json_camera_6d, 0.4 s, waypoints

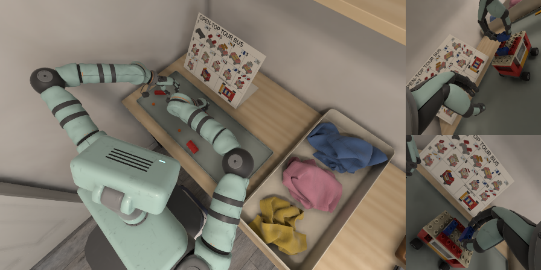R -11 -105 858, 4 39 92, 74 -63 23, 27, tips 13 19 105, 20 59 105, 5 58 105. L -148 -211 924, 15 36 92, -94 35 2, 25, tips 13 -21 104, 20 -58 105, 5 -58 105. Base. Camera 897, -4 -39 -92
{"right": {"position": [-0.011, -0.105, 0.858], "rotation": [-0.672, -0.669, 0.316, 0.739, -0.632, 0.232], "gripper": 0.027, "thumb": [0.013, 0.019, 0.105], "index": [0.020, 0.059, 0.105], "middle": [0.005, 0.058, 0.105]}, "left": {"position": [-0.148, -0.211, 0.924], "rotation": [0.320, 0.865, -0.388, -0.935, 0.353, 0.016], "gripper": 0.025, "thumb": [0.013, -0.021, 0.104], "index": [0.020, -0.058, 0.105], "middle": [0.005, -0.058, 0.105]}, "base": [0.000, 0.000, 0.000]}

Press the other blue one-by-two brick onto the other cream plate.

{"right": {"position": [-0.010, -0.105, 0.857], "rotation": [-0.673, -0.669, 0.316, 0.738, -0.633, 0.232], "gripper": 0.012, "thumb": [0.014, 0.033, 0.101], "index": [0.019, 0.053, 0.104], "middle": [0.005, 0.051, 0.103]}, "left": {"position": [-0.188, -0.235, 0.954], "rotation": [0.686, 0.656, -0.315, -0.713, 0.692, -0.109], "gripper": 0.025, "thumb": [0.013, -0.021, 0.104], "index": [0.020, -0.058, 0.105], "middle": [0.005, -0.058, 0.105]}, "base": [0.000, 0.000, 0.000]}
